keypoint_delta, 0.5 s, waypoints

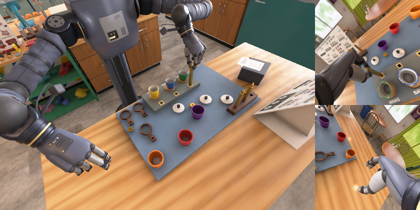R -225 396 140, 0 100 1, 93 0 -38, 71, tips 15 4 124, 24 90 126, 6 90 125, -10 40 66, -21 39 60. L 120 431 564, 3 100 -3, -56 4 83, 0, tips 17 -37 124, 17 -57 126, 7 -45 63, -11 -43 56, -22 -42 51. Base. Camera 589, -8 78 62, 99 10 0

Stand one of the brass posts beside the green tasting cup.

R500500500496500502504500499t500499500i500500500m500500500r500500500l500500500 L500511500498499503503499495t503473488i505528486m500501500r500500500l500500500 B500500500
